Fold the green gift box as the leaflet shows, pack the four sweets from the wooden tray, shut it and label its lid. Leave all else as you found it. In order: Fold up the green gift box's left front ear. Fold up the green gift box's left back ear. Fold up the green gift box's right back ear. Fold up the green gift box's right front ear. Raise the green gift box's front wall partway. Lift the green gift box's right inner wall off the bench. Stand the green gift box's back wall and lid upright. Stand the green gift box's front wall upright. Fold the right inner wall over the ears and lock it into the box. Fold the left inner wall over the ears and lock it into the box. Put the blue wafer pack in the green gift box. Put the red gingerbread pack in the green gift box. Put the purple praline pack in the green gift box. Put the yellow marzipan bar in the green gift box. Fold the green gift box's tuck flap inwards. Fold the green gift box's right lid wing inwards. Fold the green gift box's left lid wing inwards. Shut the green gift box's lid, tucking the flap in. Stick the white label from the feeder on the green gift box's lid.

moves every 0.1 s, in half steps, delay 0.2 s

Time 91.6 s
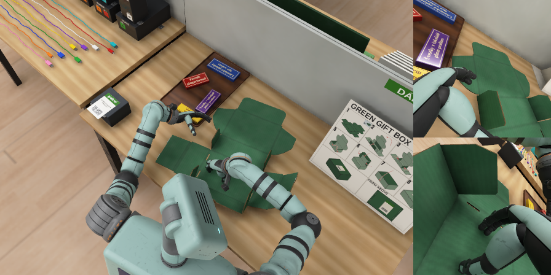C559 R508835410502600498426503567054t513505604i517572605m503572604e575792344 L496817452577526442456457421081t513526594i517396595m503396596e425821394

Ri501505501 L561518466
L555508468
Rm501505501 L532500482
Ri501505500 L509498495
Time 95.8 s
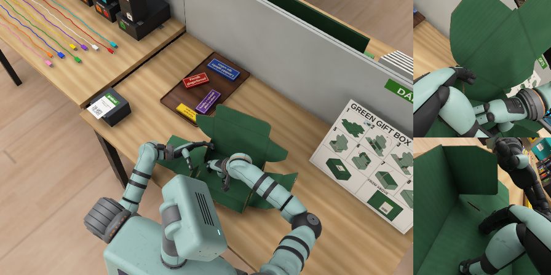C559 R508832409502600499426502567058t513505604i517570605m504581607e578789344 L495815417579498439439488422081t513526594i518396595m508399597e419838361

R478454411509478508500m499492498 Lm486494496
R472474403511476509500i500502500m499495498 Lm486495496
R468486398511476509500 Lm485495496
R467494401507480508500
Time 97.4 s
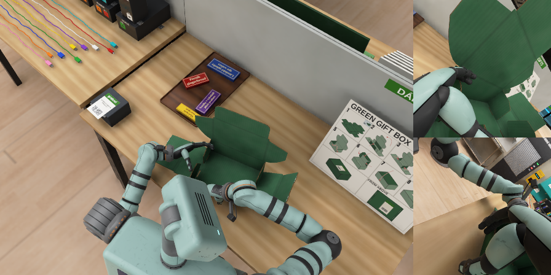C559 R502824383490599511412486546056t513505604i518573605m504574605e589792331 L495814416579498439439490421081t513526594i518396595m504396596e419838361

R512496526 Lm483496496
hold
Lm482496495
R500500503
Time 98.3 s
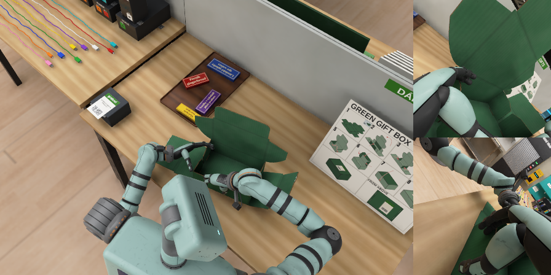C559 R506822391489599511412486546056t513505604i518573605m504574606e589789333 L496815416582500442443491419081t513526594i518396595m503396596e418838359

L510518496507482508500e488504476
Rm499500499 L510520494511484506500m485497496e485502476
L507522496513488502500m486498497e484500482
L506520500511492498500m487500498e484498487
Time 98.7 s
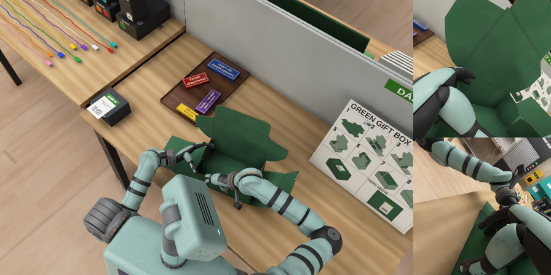C559 R507822391489599511412485546056t513505604i518573605m503573606e589789333 L498816415588508453453496412081t513526594i518396595m501393595e417839355

R498500501 L503516503506496498500e485498497
Rm500501500 L503514503499500498500t496499500m489502499e488498505
Rm500502500 Lm497501500e494498502
L503512503494500500500t494495503i500502501m504503501
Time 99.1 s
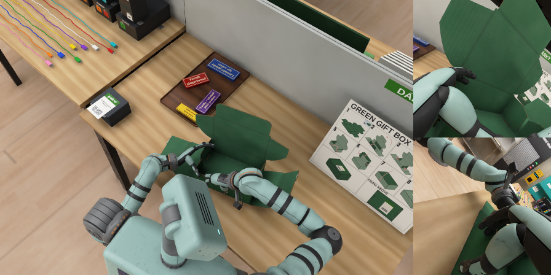C559 R507822391490599511412486546055t513505604i518573605m503572605e589789333 L499817415591513460459509409081t518527594i518396595m498391593e414839353

Lt494491505i500504502m505505502
Lt494487507i500507504m503506503
Rm499502500 Lt493488506i500506503
hold
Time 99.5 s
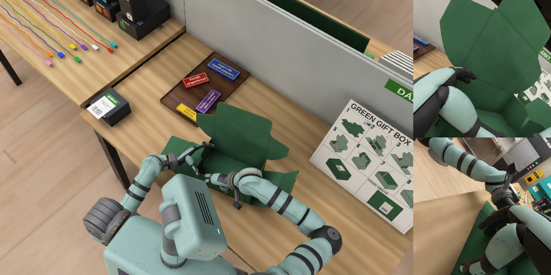C559 R506822391490599511412486546056t513505604i518573605m503573605e589789333 L499818415591513459458508409081t520525595i518398595m504393594e413838354

Lt495495502m497502501
R500498497m499502501 Lt494501500i500498500
R516480478501502502500e517496480 Lt494505497i500496498m497501501
R538456452503504503500e542484453 Lt494505498i500497499
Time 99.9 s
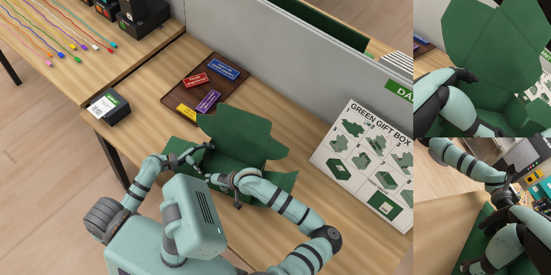C559 R506822391490599511412486546056t513505604i518573605m503573605e589789333 L499818416591512459458507409081t519515600i518404598m506396595e413838353

R561452442505508509500 Lt494504498m497500501
R576460447507514515500m501499500 Lt493503499i500499500
R586472452506516516500 Lt494503498
R588484455505512515500 Li500499499
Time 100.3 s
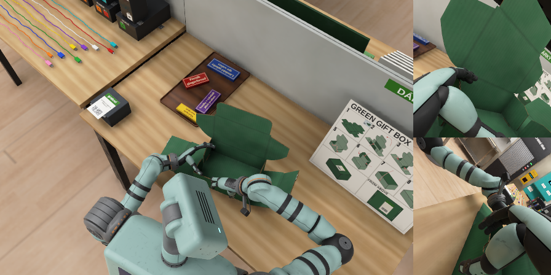C559 R514815384487598514414482548057t513505604i518573605m502575606e597786323 L500818415591512459459507409081t519519598i518400597m506396596e413839353

R590492457504510510500 Lt493503498m497501500
R592498457504508507500 Lt493504498i500497498m497500500
R591498458504508507500
R591500458502508506500
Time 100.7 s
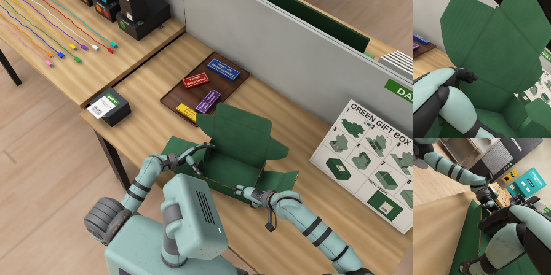C559 R533811374478596520422471556057t513505604i518573605m503574606e606782297 L500818415591512460459507409081t520521597i518399597m506395596e413839353

R592500460502506506500
R592500460504506507500
R593502467504508507500 Lt493502499
R594504480504508507500
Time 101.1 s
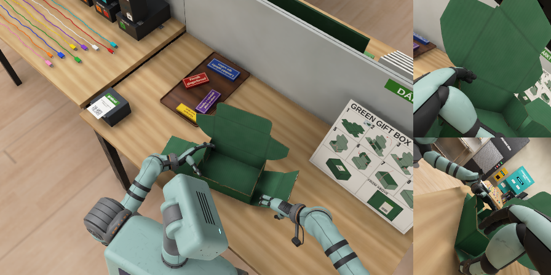C559 R554811365475594524427465559056t513505604i518573605m503574606e607775274 L500818415591512460459507409081t520523596i518397595m506395595e413839354

R584512515502508506500
R571518552502508506500
R554518578502506506500
R538514586
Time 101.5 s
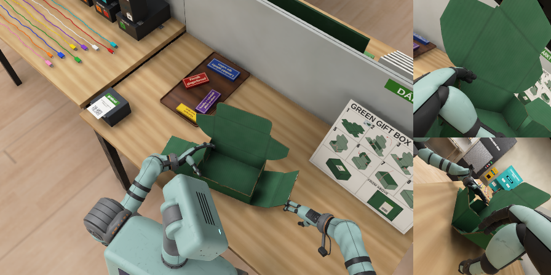C559 R575813363470591529433459562056t513505604i518573605m503574606e605779268 L500818415591512460459507409081t520524595i518397595m506394595e413839353

R520508560500502500500
R505500524
R498498504502502499500
hold
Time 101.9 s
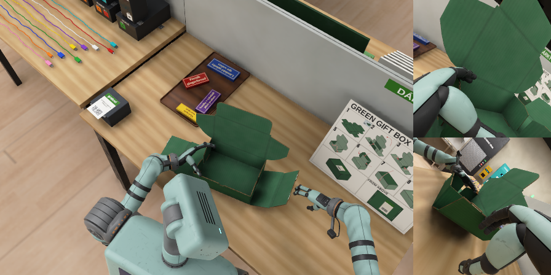C559 R582816377468590530436456563056t513505604i518573605m503574606e606785279 L500818416591512460459507409081t520525595i518397595m506395595e413839353

hold
R478500511507502508500
R457502521512502514500
R450502522516500515500m500499499
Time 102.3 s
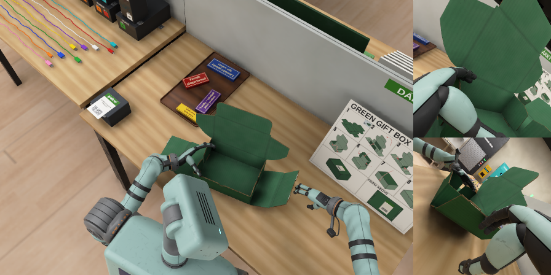C559 R582816377469590531436456563056t513505604i518573605m503574606e606786280 L500818415591512460459507409081t520525595i518397595m506394595e413839353

R449502523516498515500
R449502523515498514500
R449498523513498512500
R449496523512498511500e484532522
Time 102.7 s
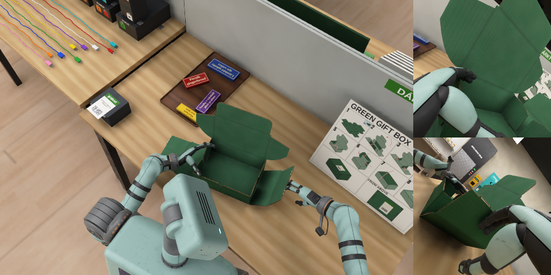C559 R572817382459582540442443558056t513505604i518573605m503573605e603795281 L500818415591512460459507409081t520525595i518397595m506394595e413839353

R447494525510496512500e483530526
R449494526510492512500e479534531
R450496528510490512500i500501500e478534535
R450498528508488509500
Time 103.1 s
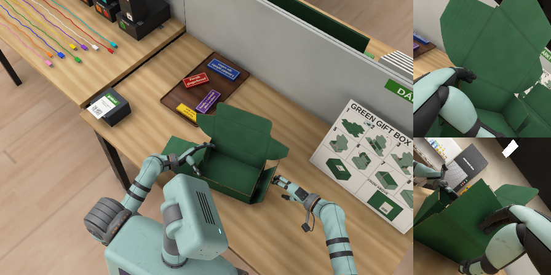C559 R560816389450573546447432550056t513505604i518573605m503573605e597805288 L500818415591512460459507409081t520525595i518397595m506395595e413839353

R450498528505484503500
R451500529499482496500
R453500528492480488500
R462504523487482479500
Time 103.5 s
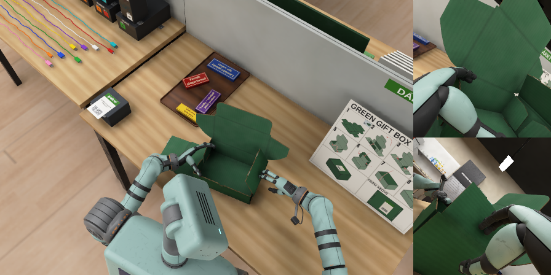C559 R550816394442568545446426541056t513505604i517573605m503573605e594809295 L500818415591512460459507409081t520525595i518397595m506395595e413839353

R475506517485486473500
R484508512484488472500m500501501
R487510509482488470500
R489512509482490468500
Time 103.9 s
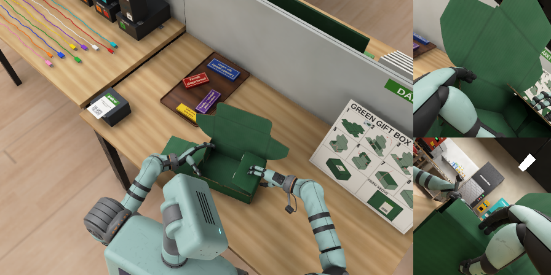C559 R543817398446578531432438539056t513505604i518574605m503573605e595803307 L500818415591512460459507409081t520525595i518397595m506395595e413839353

R491510508485492471500
R495506504491494481500
R498500501496498493500m500499500
hold
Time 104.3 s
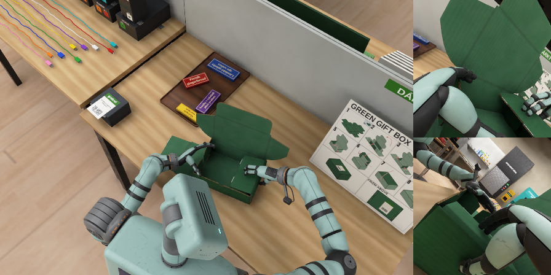C559 R541821400463591517417459539057t513505604i518574605m503575605e597793316 L500818415591512460459507409081t520525595i518397595m506395595e413839353

R497498500m500498500
R497500500499500498500t500503500m500499500
R493512501495500488500t500509500m501500500
R491524502490500479500t499513500m500501500
